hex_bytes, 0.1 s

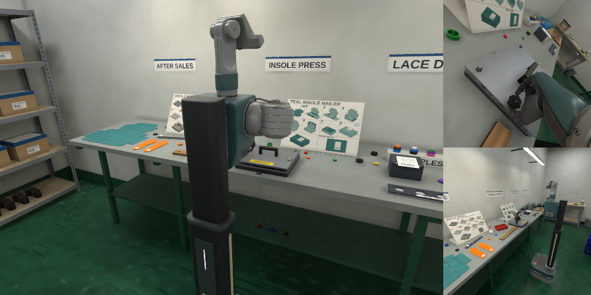R 109 534 1365, 2 100 0, 97 -2 -23, 21, tips 11 21 124, 15 71 125, 7 45 63, -10 43 56, -22 42 51. Base. Camera 603, -2 35 93, 100 4 0

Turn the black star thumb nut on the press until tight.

800800800800800800B0280981B8008007F47FF80080D80D8007F380D80080D7F3800800800
